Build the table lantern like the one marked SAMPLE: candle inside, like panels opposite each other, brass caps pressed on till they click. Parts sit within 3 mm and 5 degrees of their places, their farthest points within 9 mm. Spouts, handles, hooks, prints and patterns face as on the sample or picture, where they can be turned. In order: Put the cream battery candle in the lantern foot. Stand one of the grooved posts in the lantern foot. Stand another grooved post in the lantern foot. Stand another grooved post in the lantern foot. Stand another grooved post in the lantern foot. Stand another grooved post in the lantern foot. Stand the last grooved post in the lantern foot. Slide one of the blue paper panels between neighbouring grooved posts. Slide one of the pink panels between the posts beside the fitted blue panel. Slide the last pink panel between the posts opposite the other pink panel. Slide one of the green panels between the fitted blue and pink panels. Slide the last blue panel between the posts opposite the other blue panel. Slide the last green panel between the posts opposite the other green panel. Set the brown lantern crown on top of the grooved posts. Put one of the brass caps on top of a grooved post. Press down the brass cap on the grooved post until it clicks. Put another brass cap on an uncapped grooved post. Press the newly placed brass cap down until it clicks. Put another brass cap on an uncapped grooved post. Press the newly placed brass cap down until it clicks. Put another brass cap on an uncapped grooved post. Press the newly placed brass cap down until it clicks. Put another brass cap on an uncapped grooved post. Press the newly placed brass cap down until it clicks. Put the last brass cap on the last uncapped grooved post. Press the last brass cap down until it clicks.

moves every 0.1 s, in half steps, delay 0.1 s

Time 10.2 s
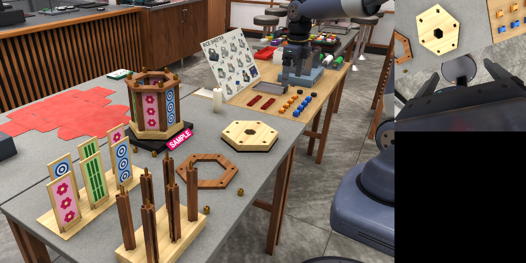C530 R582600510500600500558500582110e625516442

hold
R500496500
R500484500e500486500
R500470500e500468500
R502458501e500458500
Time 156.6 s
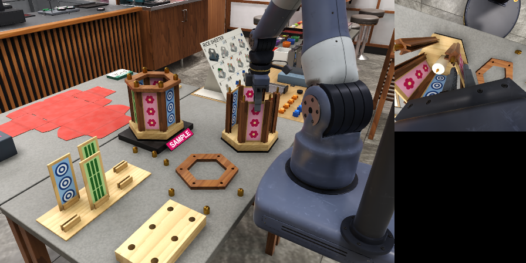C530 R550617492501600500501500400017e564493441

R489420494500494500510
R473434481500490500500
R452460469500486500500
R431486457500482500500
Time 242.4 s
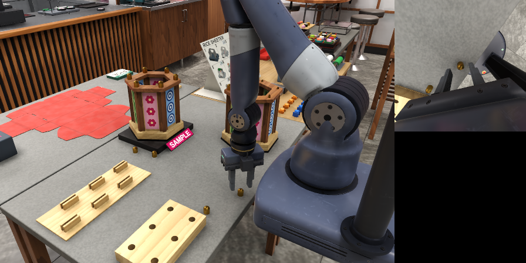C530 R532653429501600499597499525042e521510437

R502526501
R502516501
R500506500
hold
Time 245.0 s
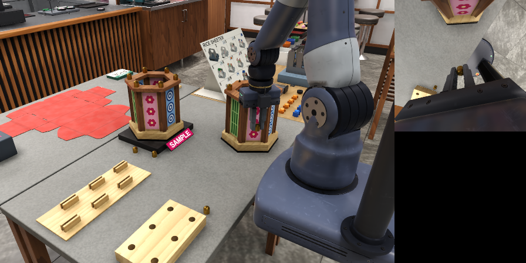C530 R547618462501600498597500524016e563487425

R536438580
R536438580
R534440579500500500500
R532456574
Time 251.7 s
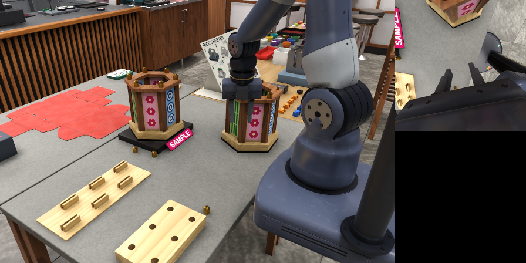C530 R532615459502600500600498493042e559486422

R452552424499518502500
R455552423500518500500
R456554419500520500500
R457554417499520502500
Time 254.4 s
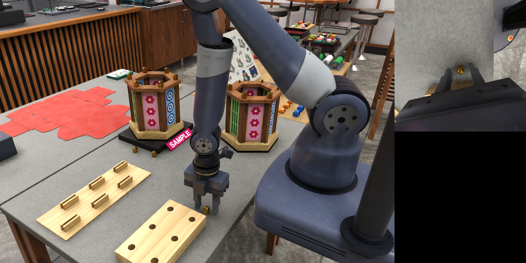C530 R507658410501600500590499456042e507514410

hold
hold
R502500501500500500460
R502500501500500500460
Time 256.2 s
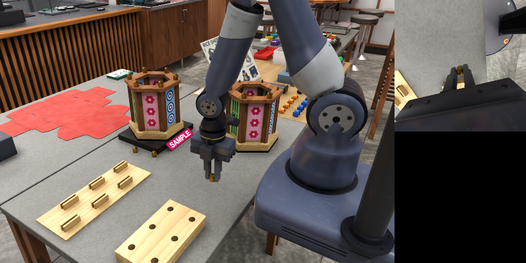C530 R512637423501600500589499455017e528497416

R541452588
R542452587
R545452585500500500500
R546450586
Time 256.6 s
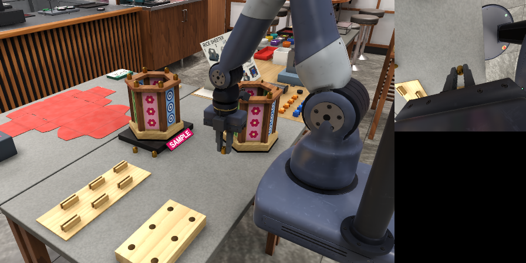C530 R521626442501600500589499455017e545490422

R547452584
R549450585
R551450586
R552452584
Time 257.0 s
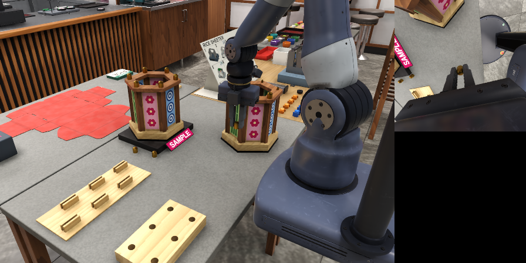C530 R532615460500600499589499455017e558487422

R553452585
R554450583500500500500
R557450582
R556452577
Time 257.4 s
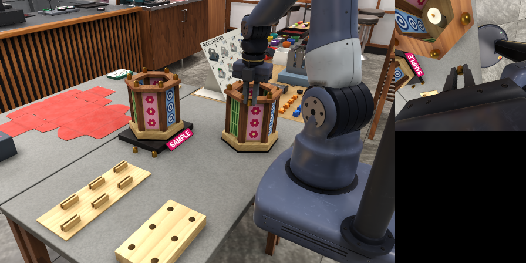C530 R543604478500600499589500455017e565486423

R560462578
R564474580
R566488581
R566502579
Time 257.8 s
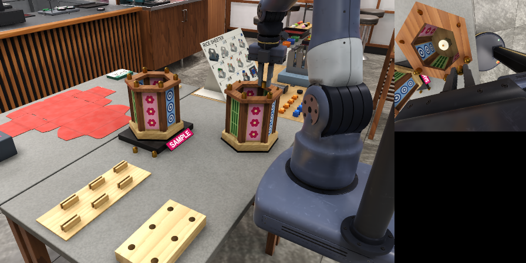C530 R557597495500600499589499455017e569487428

R562510568
R551512556
R535512537
R519514518
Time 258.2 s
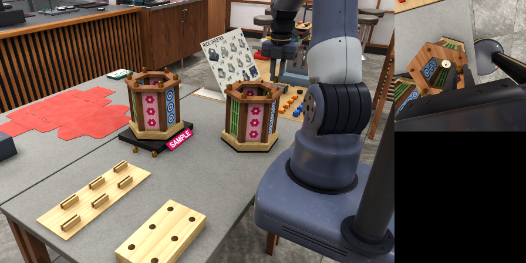C530 R569599509500600499589499455017e573491440

R507512505
R502508501
hold
hold
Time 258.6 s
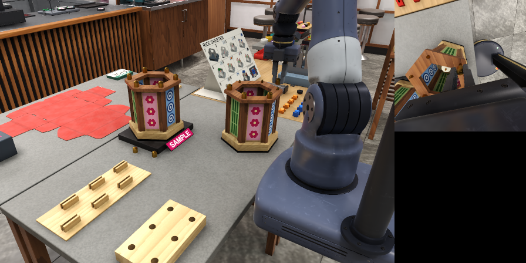C530 R571601511501600500589499455017e573493443

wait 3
R499498497
hold
R499500497
hold
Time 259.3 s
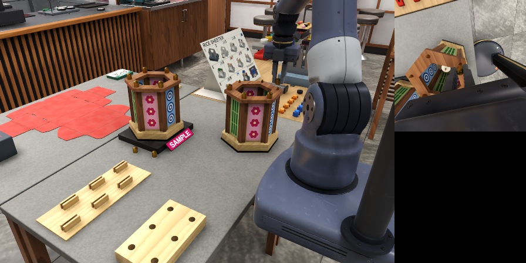C530 R570601510501600500589499455017e573493443

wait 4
R502506501501500503500
R502512501
R503518499
R503520499
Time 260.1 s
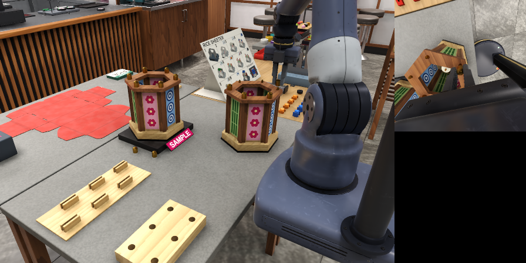C530 R571603511500600500589500455017e574493443

R502516501
R500508500
hold
R501500498
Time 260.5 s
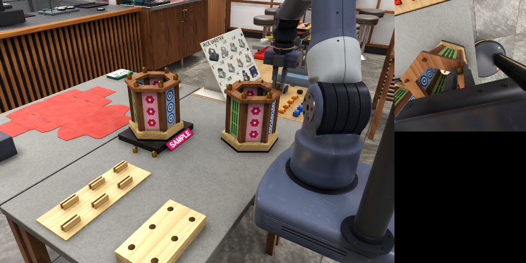C530 R571606511500600500589500455017e574494445

hold
hold
R498500499500500500510
R498500499500500500508
hold
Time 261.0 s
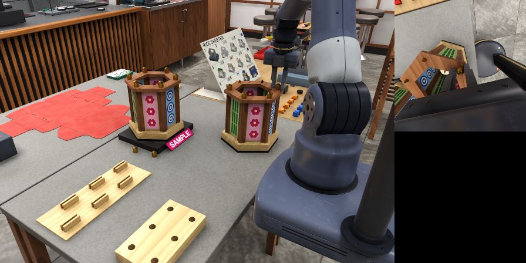C530 R571606511500600500589500455026e574494445

hold
R501498498
R501488498
R501478498
R500472500
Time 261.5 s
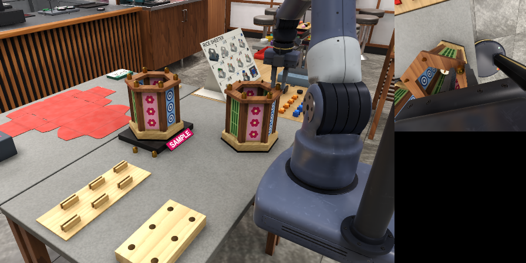C530 R571605511500600500589500455025e574494445

R500474500
R498484499
R499494497
hold
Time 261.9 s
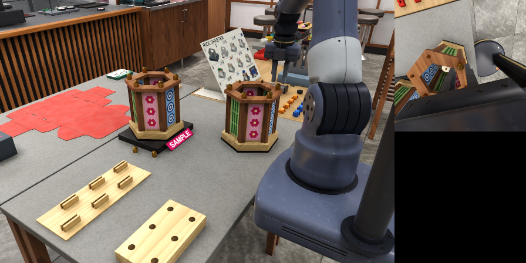C530 R571600511500600500589500455025e574492442

R501500498500500500475
hold
hold
hold
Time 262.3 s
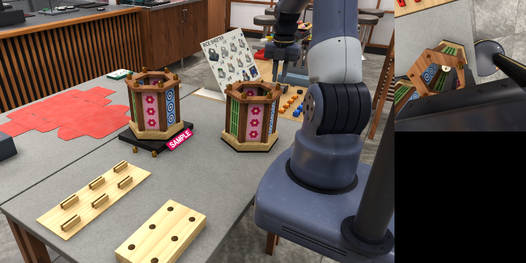C530 R571600510500600500589500455014e574492442

hold
hold
R500500500
R500506500
R500512500
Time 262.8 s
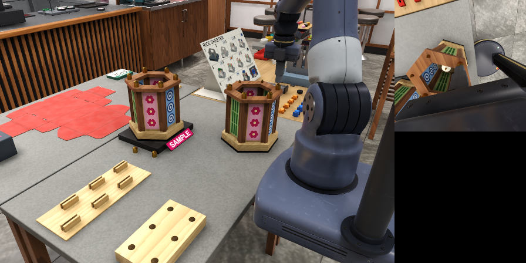C530 R571601510500600500589500455000e574492442

R501518498
R501522498
R501530498
R499536497
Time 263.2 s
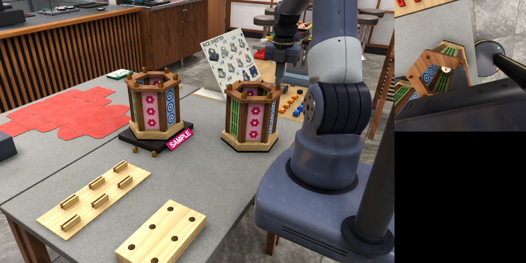C530 R571602511500600501589501455000e574493443

R499536497
R499536497497500501500
hold
hold
R500518496
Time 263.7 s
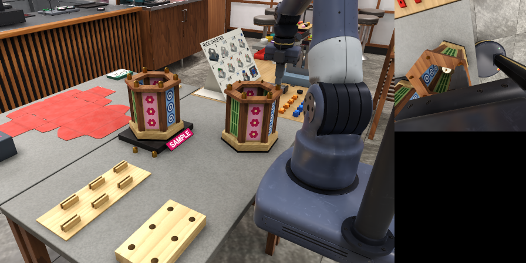C530 R571602511499600501589501455000e574493443

R498498495
R490470492
R479446483500498500540
R459458467500496500540
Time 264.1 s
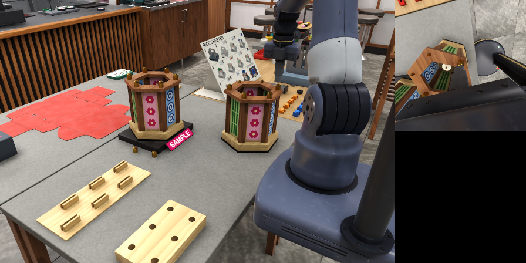C530 R569598510499600500589501455000e574492441

R439486453500496500540
R421502444500494500500
R411506442500494500500
R406508443500494500500
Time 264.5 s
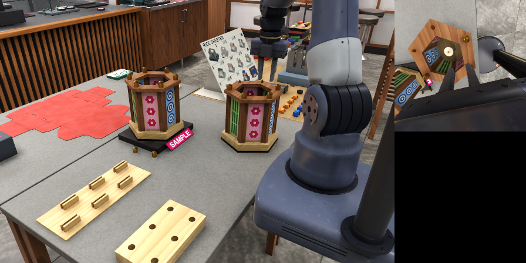C530 R555595499500600500591500459033e570488432

R401510445499494502500
R401516452499494502500
R400524458499494502500
R403538463499494502500
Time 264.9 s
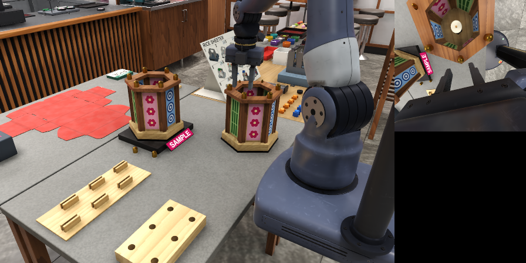C530 R534598488500600500593500463042e564487428

R407552469499494502500
R411560475500494500500
R410566478500494500500
R413566482499494502500
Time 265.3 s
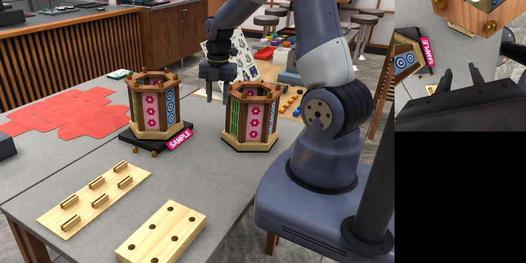C530 R513609482500600500594500467042e552491432

R411566486499494502500
R412566490499494502500
R411564492499492502500
R410564496501492503500
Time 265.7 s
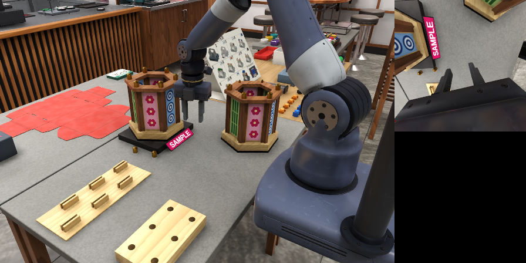C530 R494624478500600499596500472042e537501439

R411564498502494501500
R409564502500494500500
R412562505499494502500
R422556507501496503500
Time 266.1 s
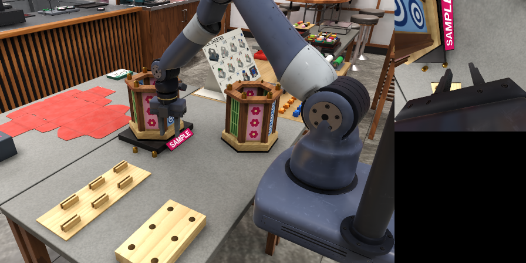C530 R474638478500600500597500477042e521515443

R436550506501496503500
R457538505
R479524505499498502500
R493512502
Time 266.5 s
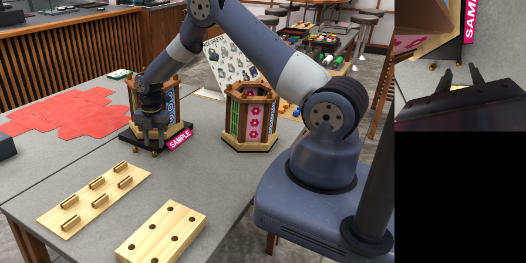C530 R461648479499600500598500479042e511528446

R498508499
hold
hold
R502498501
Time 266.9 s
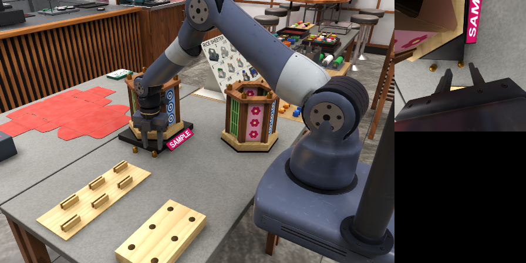C530 R461650479499600500598501479042e509530446

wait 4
R504498501
hold
hold
hold
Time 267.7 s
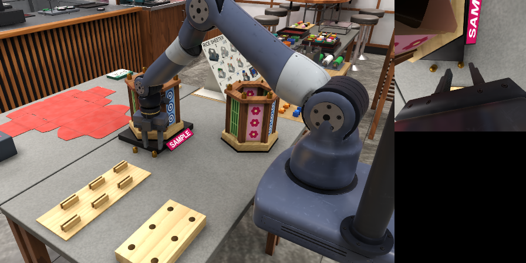C530 R461650480499600500598501479042e510530446

R503508499501500498500
R504518500
R504528500503500499500
R504530500
R503522499
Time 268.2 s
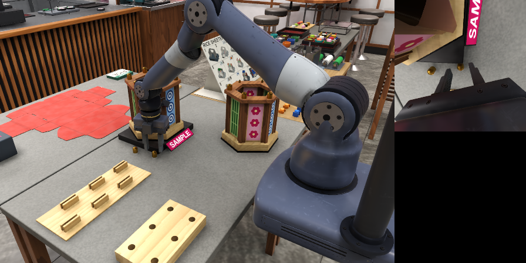C530 R461654480500600501598500479042e508533447

R502514501
hold
hold
R502498501500502500460
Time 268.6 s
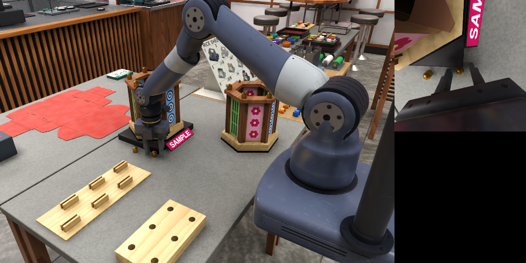C530 R461657480500600501598500479042e507535447

R502498501500502500460
R503498499500500500460
R501498498500500500467
hold
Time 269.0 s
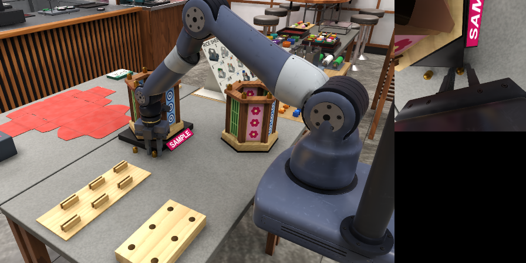C530 R461657480500600501598500479024e507535447

hold
hold
hold
R502482501
R504462500
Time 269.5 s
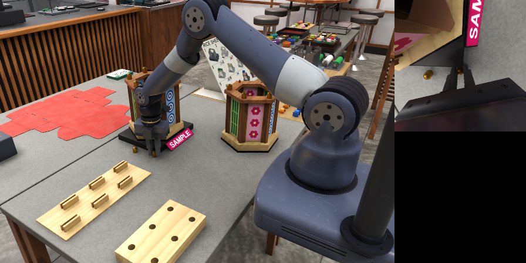C530 R461657480500600501598500479016e507535447

R513434499
R525412497
R550410493
R572422491
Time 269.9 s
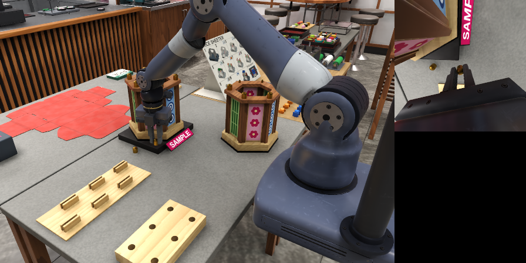C530 R465642479500600501598500479016e512525445

R588432493
R596440496
R596444500
R595444504
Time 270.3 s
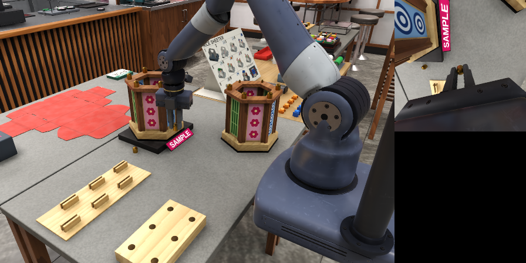C530 R484628478500600501598500479016e526509441

R593442510
R593442514
R593440520498500499500
R591440526
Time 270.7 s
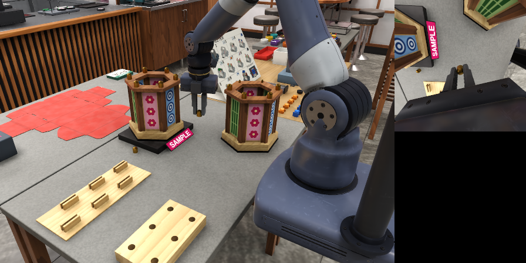C530 R504615481500600501598500479016e541497437

R586440533500500500500
R586440537
R584444543500500500500
R581450550
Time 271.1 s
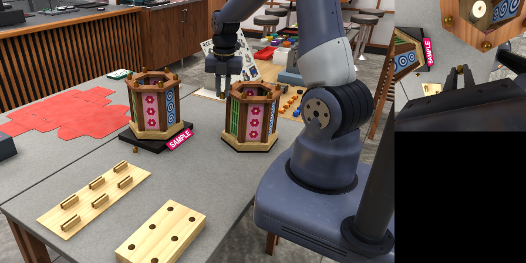C530 R523602488499600500598501479016e555491432

R580470560
R581488569
R579500575
R575502578500500500500
